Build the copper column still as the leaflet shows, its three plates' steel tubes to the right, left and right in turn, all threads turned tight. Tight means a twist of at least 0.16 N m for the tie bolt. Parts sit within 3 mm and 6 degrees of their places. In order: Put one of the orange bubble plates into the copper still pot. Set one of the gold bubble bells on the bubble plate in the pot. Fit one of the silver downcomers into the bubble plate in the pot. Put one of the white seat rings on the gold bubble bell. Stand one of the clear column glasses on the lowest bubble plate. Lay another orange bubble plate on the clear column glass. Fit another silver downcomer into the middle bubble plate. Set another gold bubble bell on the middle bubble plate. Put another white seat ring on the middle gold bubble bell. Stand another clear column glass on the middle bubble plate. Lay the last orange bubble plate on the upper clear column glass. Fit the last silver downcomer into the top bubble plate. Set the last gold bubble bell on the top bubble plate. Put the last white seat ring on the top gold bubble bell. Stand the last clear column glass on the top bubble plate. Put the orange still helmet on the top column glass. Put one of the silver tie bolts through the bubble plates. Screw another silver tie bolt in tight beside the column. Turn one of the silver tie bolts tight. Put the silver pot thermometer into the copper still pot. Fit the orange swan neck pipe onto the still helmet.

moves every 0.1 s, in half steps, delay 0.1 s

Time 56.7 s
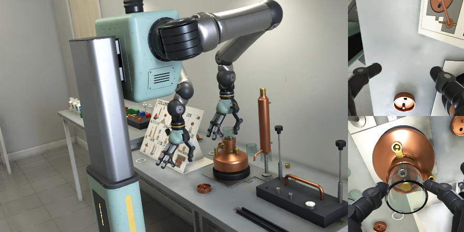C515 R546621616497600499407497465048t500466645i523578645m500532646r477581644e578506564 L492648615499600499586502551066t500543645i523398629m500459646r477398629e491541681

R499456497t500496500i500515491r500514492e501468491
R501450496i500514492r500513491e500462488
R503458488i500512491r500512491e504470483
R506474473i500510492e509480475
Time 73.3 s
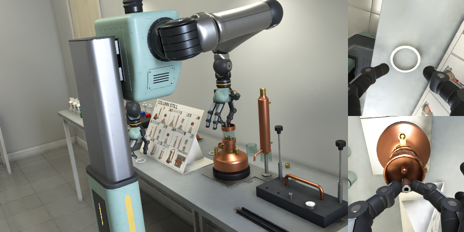C515 R544610619498600498417497445010t500485645i523578645m500513647r477578645e578505563 L439659679500600500570500572046t500533645i523398629m500469647r477397629e397524690

R503446488t500492500i500513493m500508500r500514492
R508430477i500514492r500514492e508452469
R520420455i500513492r500513491e515440448
R532414437500496500500i500512492r500511492e514422428
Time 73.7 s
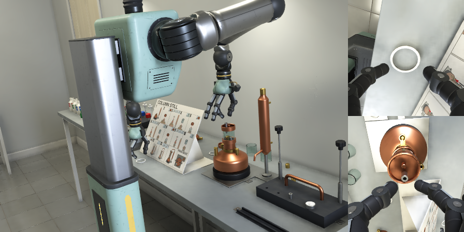C515 R545599617498600498416497445024t500479645i523588640m500520647r477588639e580498558 L439659679500600500570500572046t500533645i523398629m500469647r477397629e397524690

R544418421502484501500i500510493r500509494e514420406
R549428415502470504500i500507495e515440390
R560440412503454507500r500504497
R571456410503440509500
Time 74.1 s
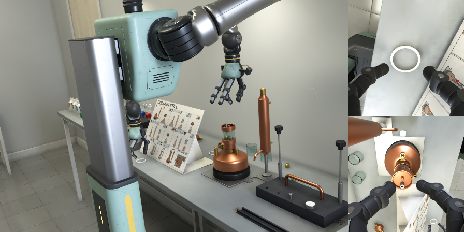C515 R554582601497600500424498435027t500477645i523601631m500522647r477601631e583483537 L439659679500600500570500572046t500533645i523398629m500469647r477397629e397524690

R581480412503434509500
R590500418503430509500i500501499e503506411
R593524434501432510500e503512447
R598544449501430510500e506518480
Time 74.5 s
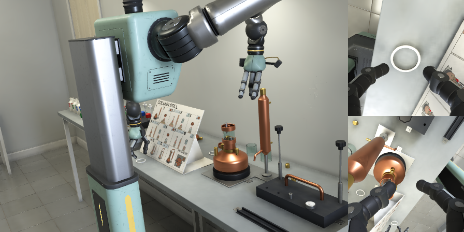C515 R571576583490600500462496407027t500477645i523602630m500522647r477602630e585481512 L439659679500600500570500572046t500533645i523398629m500469647r477397629e397524690

R589566474499432509500e515534522
R583584494497432508500
R564596511497434508500
R548606522498438506500
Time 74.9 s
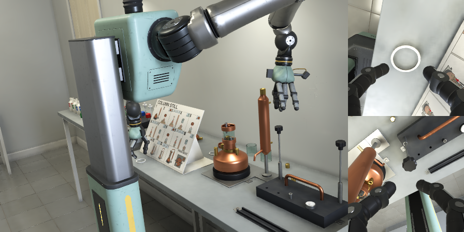C515 R592590576484599493513495401027t500477645i523603629m500522647r477602630e588488515 L439659679500600500570500572046t500533645i523398629m500469647r477397629e397524690

R532612524498454503500e512584580
R523616520499472502500e510596561
R516622515500486500500e505598551
R511622512e498600544
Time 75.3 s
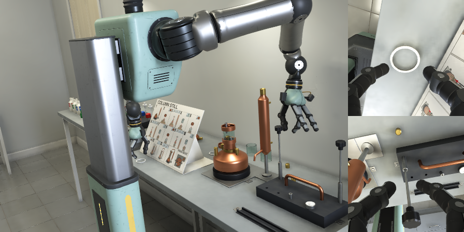C515 R601614580484597485547494412027t500477645i523603629m500522647r477602630e590504531 L439659679500600500570500572046t500533645i523398629m500469647r477397629e397524690

R505622511e490604534
R502614508e485598533
R499600504
R499580502
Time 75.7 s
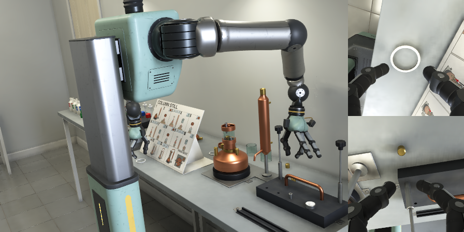C515 R603641582484597484549494413027t500477645i523603629m500522647r477602630e589526540 L439659679500600500570500572046t500533645i523398629m500469647r477397629e397524690

R498556499
R498538499
R498518499
hold
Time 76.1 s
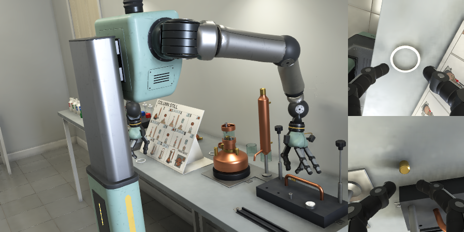C515 R603655583485598484549494413027t500477645i523603629m500522647r477602630e585536544 L439659679500600500570500572046t500533645i523398629m500469647r477397629e397524690

R499498497
hold
R499500497
R502510497
R504522498502498501500
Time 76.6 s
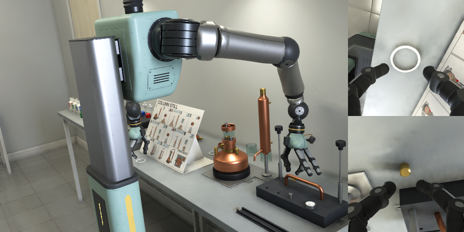C515 R603656583485598485549494413027t500477645i523603629m500522647r477602630e585536545 L439659679500600500570500572046t500533645i523398629m500469647r477397629e397524690

R502530497e486536510
R502532497e482538510
R499524497
R498516499
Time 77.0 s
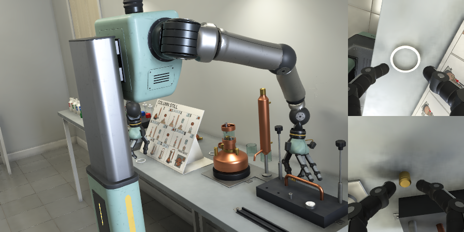C515 R604662582484598485549494413027t500477645i523603629m500522647r477602630e583542546 L439659679500600500570500572046t500533645i523398629m500469647r477397629e397524690

hold
hold
hold
Rt500504500m500496500
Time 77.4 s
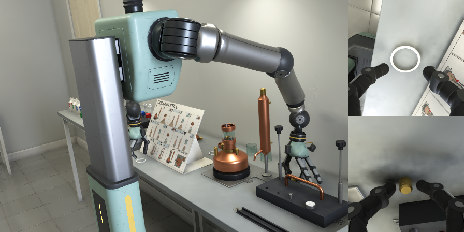C515 R604664583485598485549494413027t500477645i523603629m500522647r477602630e581544548 L439659679500600500570500572046t500533645i523398629m500469647r477397629e397524690

Rt500505500m500494500
Rt500505500
Rt500505500m500494500
Rt500505500m500494500
Rt500505500m500494500
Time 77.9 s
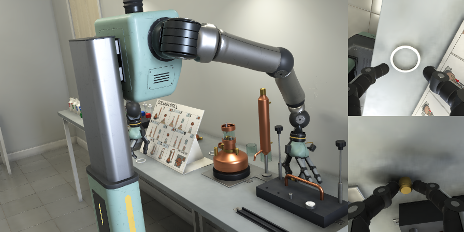C515 R604664583485598485549494413016t500482645i523603629m500516647r477602630e581544548 L439659679500600500570500572046t500533645i523398629m500469647r477397629e397524690

Rt500504498i500499501m500494497
R499496497t500507497i500495505m500488494r500497502
R499482497t500510495i500494505m500483491r500493505
R499464497i500494505m500484493r500494505
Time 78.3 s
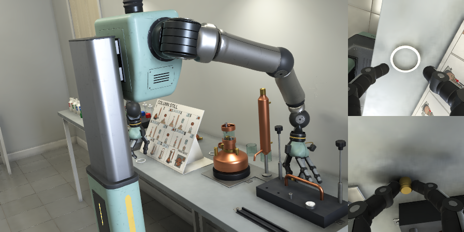C515 R604664583485598485549494413013t500483645i523601630m500514647r477601630e582544547 L439659679500600500570500572046t500533645i523398629m500469647r477397629e397524690

R498440496t500511496i500494505m500484494r500494505
R498420496i500494505r500493505
R497396493500502500500i500493505
R497380493500506500500m500483493r500493504
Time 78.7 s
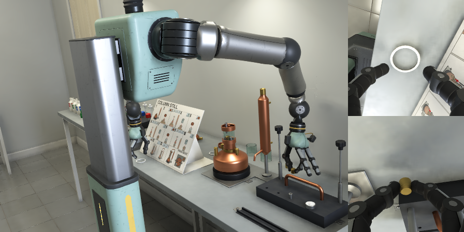C515 R604652582485598485549494413011t500484645i523594636m500514647r477593637e586535542 L439659679500600500570500572046t500533645i523398629m500469647r477397629e397524690

R496374492500518500500r500493504
R492376490499528502500i500497502r500493504
R489374488499538502500i500496502r500493504e512420453
R484376485499546502500r500493503e502408456
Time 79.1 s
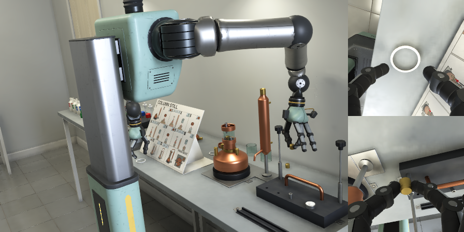C515 R603625581484598487538495408011t500484645i523589640m500514647r477585641e591519530 L439659679500600500570500572046t500533645i523398629m500469647r477397629e397524690

R476378482499552502500e497410450
R465384480499552502500i500496502e491420444
R448392478499550502500e487428436
R429408480499550502500i500496502r500499501e486450438
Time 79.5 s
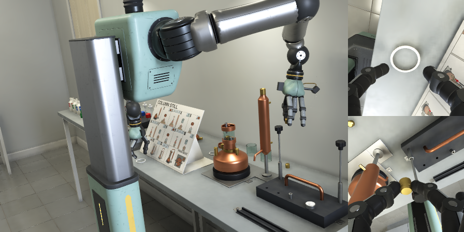C515 R597598579480598495501495400011t500484645i523584642m500514647r477578645e591499517 L439659679500600500570500572046t500533645i523398629m500469647r477397629e397524690

R408426495500552500500e485460450
R392450511499550502500i500497501e490474472
R387476534499550502500e498492503
R389498552499552502500e506506530
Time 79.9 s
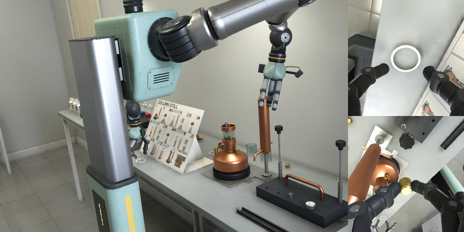C515 R578582578479598502464495407011t500484645i523580644m500514647r477578645e588490506 L439659679500600500570500572046t500533645i523398629m500469647r477397629e397524690

R402522565501550503500i500498501e510518557
R417540575502550501500
R434558583502546501500 L499500497
R451564582502538501500
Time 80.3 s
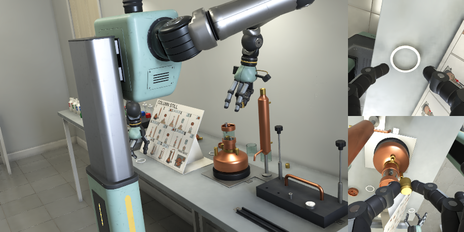C515 R557586592482598510432495427011t500484645i523578645m500514647r477577645e589493517 L439659679500600500570500572046t500533645i523398629m500469647r477397629e398524690

R466564573502526501500
R479554561502516501500
R490540541e492522549
R494526524e492512533
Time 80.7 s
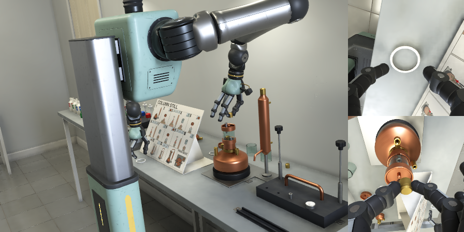C515 R549600609483598514418494443011t500484645i523577645m500514647r477577645e589503536 L439659679500600500570500572046t500533645i523398629m500469647r477397629e398524690

R498512511
hold
hold
hold
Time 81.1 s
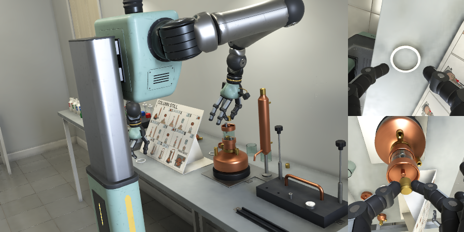C515 R548603613483598514418494444011t500484645i523577645m500514647r477577645e588504540 L439659679500600500570500572046t500533645i523398629m500469647r477397629e397524690

R500510500501500503500 L499514497
R499522502 L498530496
R499524502501500503500 L498530496
R500518500 L499520497503500499500
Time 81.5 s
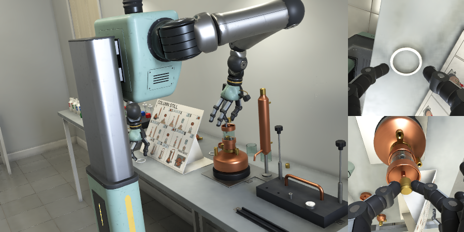C515 R548606613482597514418493444011t500484645i523577645m500514647r477577645e588506541 L439663679500600500570500572046t500533645i523398629m500469647r477397629e399526691

R499516497 L499510497
R498514496
L499502497500500500500
hold
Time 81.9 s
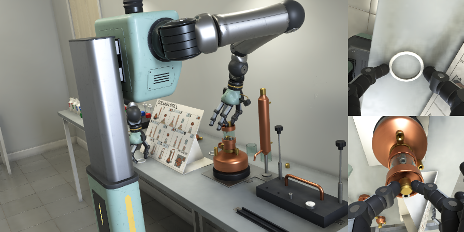C515 R548610614481597514418493443011t500484645i523577645m500514647r477577645e588509541 L439665679500600501570499572045t500533645i523398629m500470646r477397629e401528692

hold
Rt500505498m500491497 L499500497500500500500t500497500m500502501
Rt500499500m500499500 L499498497t500495500m500504501
Rm500501500 L499498497500500500500
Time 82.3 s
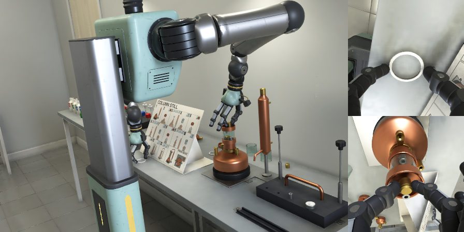C515 R548610614481597514418493443012t500484645i523577645m500514647r477577645e588509541 L439665679500600500570500572045t500532645i523398629m500470646r477397629e401528692

Lt500495500m500505500
Rt500499500m500500499 Lt500499500m500501500
R499496497m500501500 Lt500496499i500500501m500507498r500502502
R499484497t500495500i500502499m500505500r500502499 Lt500495499i500502502m500509498r500506505
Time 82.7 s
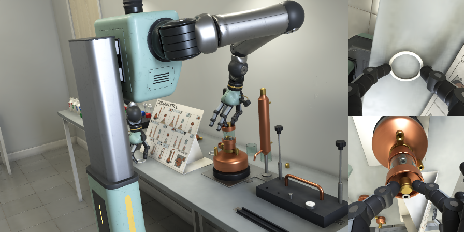C515 R548610614481597514418493443015t500483645i523577645m500516647r477577645e588509541 L439665679499600500570500572039t500529645i523398629m500472647r477397629e401528692

R501472496t500491500i500513493m500509500r500513493 Li500504504m500510498
R502468489t500489500i500516490m500511500r500519489 Lt500494499i500506505r500506505
R503472478t500488500i500516490m500511500r500519488 L499498497t500494498i500506505m500508498r500506505
R509474458498496499500t500488500i500512492m500511500r500513491 L499488497t500495499i500506505m500507498r500506505
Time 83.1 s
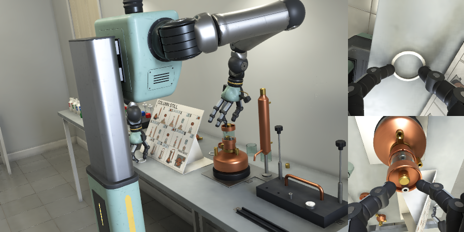C515 R548605613481597514418493444030t500475645i523587640m500523647r477588640e589506540 L439665679500600500570500572030t500526644i523401632m500478645r477403634e401528692

R517478434495488497500t500489500i500508494m500510500r500508494 L501476496501500498500t500494498i500506505m500509497
R527480412491474492500i500507495 L503470488t500493498i500506504m500510497r500502501
R534482398487460487500r500502498e500456457 L506472476t500492498i500503502m500511497r500501501
R541484393486448481500 L512476456i500503502m500512496r500501501
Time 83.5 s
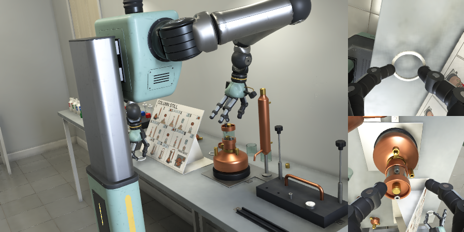C515 R552601600483598509424493436054t500464645i523599632m500535647r477601631e590502530 L439661678500600500570499572030t500525644i523408638m500478645r477408638e399525691

R550484394484440477500i500501499r500501499 L521478432i500505503
R565482404485440476500 L530478410r500501500
R581482417489438473500e492460457 L539476394
R593484442493438474500 L546472389499500502500i500504502r500502501e561542521
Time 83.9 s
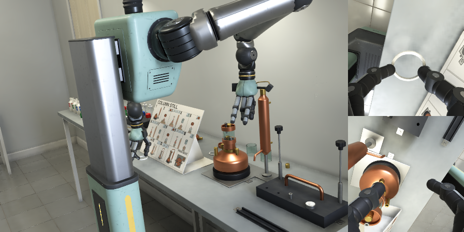C515 R563597578499600495456495410057t500462645i523602629m500536647r477602630e589492520 L444656664501600501570499572030t500525644i523413641m500478645r477411640e400527691

R605488468496438473500 L554470389499502502500i500504502r500505503e586552525
R610498503500440471500 L559466400499504502500e611558525
R606510531503442471500 L564460406499506502500i500504502
R598522555505446474500 L575452418499506502500
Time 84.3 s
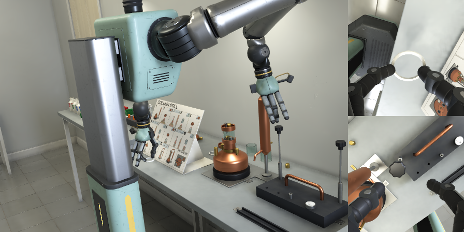C515 R586595570521598497500496400057t500462645i523603629m500536647r477602630e588488512 L455650641500600500571500570030t500525644i523417643m500478645r477415642e417537696

R589532568506452480500e515550510 L585444432500508500500
R579540573506470487500 L590438454502508501500e703496482
R569546577505486492500 L595432464502506501500e710436475
R554544571 L594432480502506504500e669400472
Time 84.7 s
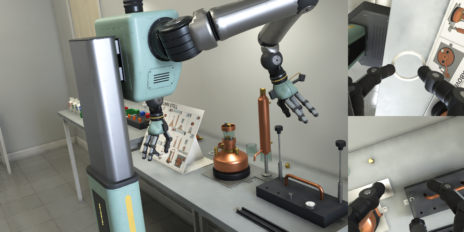C515 R607601584535593508533496406057t500462645i523603629m500536647r477602630e590496515 L474638626501600499575499566030t500525644i523420644m500478645r477416643e457545695

R537538560 L596430489501508503500e620386471
R521528545501500498500 L598428493500508500500e582388473
R510518528 L598428493500508500500
R504510512 L598432490500508500500
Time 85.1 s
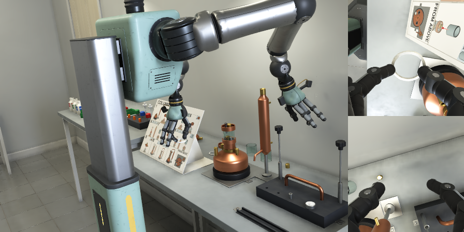C515 R617610597536593510534496406057t500462645i523603629m500536647r477602630e591502527 L496623624500600501579499561030t500525644i523420644m500478645r477416643e486522689

R499504504 L602432490498508499500e534420470
L605436485498508499500e539418463
L603440481500506500500
L602448476
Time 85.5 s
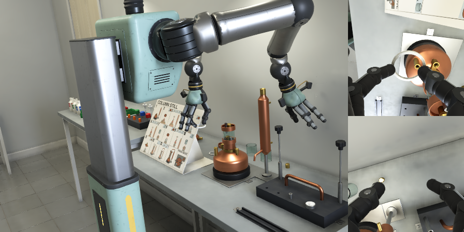C515 R618611598536593510534497406057t500462645i523603629m500536647r477602630e590504529 L518609622500600501582499557030t500525644i523420644m500478645r477416643e494505682

L595460476500502500500
L582476477
L564496480
L538514486
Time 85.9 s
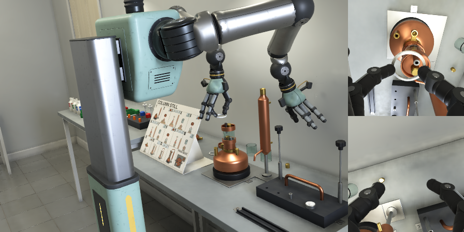C515 R618612598536593510534497406057t500462645i523603629m500536647r477602630e591503529 L540600617500600501583500555030t500525644i523420644m500478645r477416643e504499673

L515520495
L503514499
hold
L496500499
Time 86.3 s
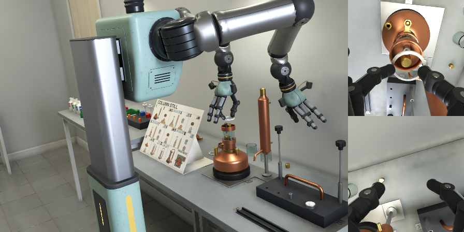C515 R618612598536593510534497406057t500462645i523603629m500536647r477602630e591503529 L545603615500600501583500555030t500525644i523420644m500478645r477416643e507502669

hold
hold
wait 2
R496498502 L496498502
hold
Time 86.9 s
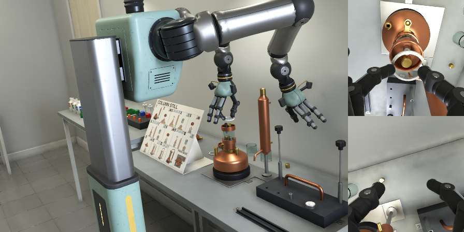C515 R618612598536593510534497406057t500462645i523603629m500536647r477602630e591503529 L545603615500600501583500555030t500525644i523420644m500478645r477416643e507502669

hold
hold
L494512498499500497500
L492524497
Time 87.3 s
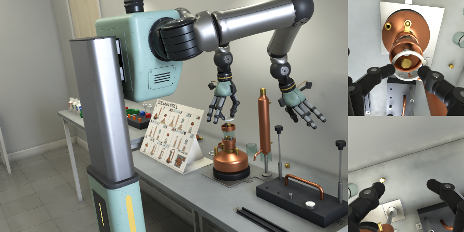C515 R618612599536593510534497406057t500462645i523603629m500536647r477602630e590503529 L545603615500600501583500555030t500525644i523420644m500478645r477416643e507502670

L494526498
L497520501
L497516501e502508501
L498514499e502504501
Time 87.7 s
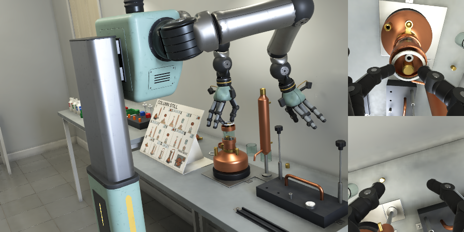C515 R618612599536593510534497406057t500462645i523603629m500536647r477602630e590503529 L544609615501600500583499555030t500525644i523420644m500478645r477416643e507505670

L497508498
hold
hold
hold
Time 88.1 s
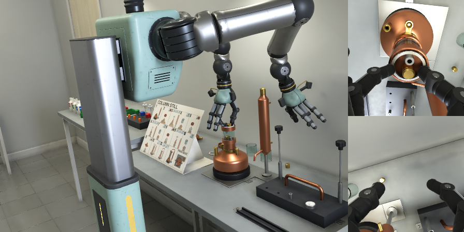C515 R618612599536593510534497406057t500462645i523603629m500536647r477602630e590503530 L544611615501600501583499555030t500525644i523420644m500478645r477416643e508506669

Lt500494498i500499499m500510497r500499499
R497494501 Lt500503500i500490494m500498500r500492495
R496482499 Lt500514501i500482488m500486501r500484489
R496466499 Lt500518501i500481487m500481501r500484488
R497446501 Lt500518500i500486490m500480501
